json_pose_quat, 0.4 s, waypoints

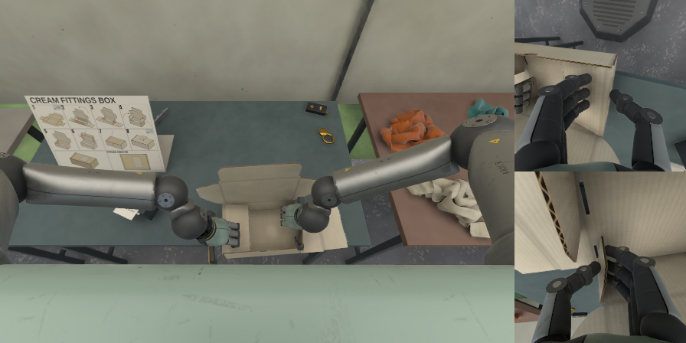R 380 -124 848, 33 5 -94, -2 100 5, 1, tips 0 -8 141, 23 14 148, 0 11 146, -23 8 145. L 293 99 892, 8 -22 -97, -6 97 -23, 29, tips 0 24 145, 23 -21 148, 0 -23 146, -23 -23 146. Base. Head 0 60. Camera 120 1 1611, 50 0 -87, 0 -100 0
{"right": {"position": [0.380, -0.124, 0.848], "rotation": [0.169, -0.005, 0.985, 0.026], "gripper": 0.001, "thumb": [0.000, -0.008, 0.141], "index": [0.023, 0.014, 0.148], "middle": [0.000, 0.011, 0.146], "ring": [-0.023, 0.008, 0.145]}, "left": {"position": [0.293, 0.099, 0.892], "rotation": [0.036, -0.035, 0.992, -0.113], "gripper": 0.029, "thumb": [0.000, 0.024, 0.145], "index": [0.023, -0.021, 0.148], "middle": [0.000, -0.023, 0.146], "ring": [-0.023, -0.023, 0.146]}, "base": [0.000, 0.000, 0.000], "head": [0.001, 1.048]}

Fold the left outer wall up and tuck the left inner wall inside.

{"right": {"position": [0.366, -0.131, 0.853], "rotation": [0.160, -0.034, 0.986, 0.023], "gripper": 0.034, "thumb": [0.000, -0.028, 0.145], "index": [0.023, 0.026, 0.147], "middle": [0.000, 0.025, 0.147], "ring": [-0.023, 0.023, 0.147]}, "left": {"position": [0.293, 0.099, 0.884], "rotation": [0.041, -0.038, 0.993, -0.105], "gripper": 0.030, "index": [0.023, -0.027, 0.150]}}
